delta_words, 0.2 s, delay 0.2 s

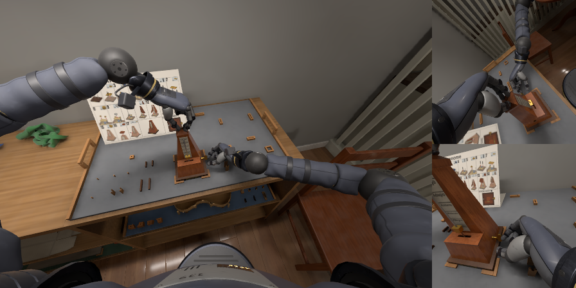R -28 533 362, -72 70 -3, -9 -5 99, 8, tips 15 30 125, 15 62 125, 6 43 74, -10 40 66, -22 39 59. L -112 339 358, 0 100 1, -97 0 -22, 7, tips 14 -34 124, 24 -57 124, 6 -57 124, -10 -42 60, -22 -40 55. Base. Head 0 50. Camera 1410, 0 77 64, 100 0 0

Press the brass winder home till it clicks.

R right 2 down 1 near 1 ccw 1 open 1t501499500i500503502m500500499r500500500l500500500 L left 2 down 11 tipnear 1 close 7t501494499i500500500m500499501r500499498l500499498 B500500501 E501500
